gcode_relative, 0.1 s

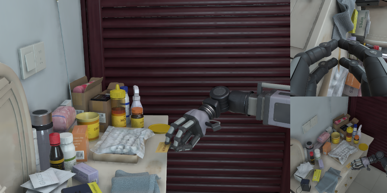R 404 -488 632, 90 -3 -42, 42 -2 91, 0, tips 18 -7 147, 18 6 147, -18 8 147, -18 -9 147. Camera 1114 213 1069, -62 -73 -27, -76 65 -2

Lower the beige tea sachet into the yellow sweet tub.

G91 G1 X-0.2 Y0.2 Z8.4 A0.0 B1.0 C0.0 S0.0
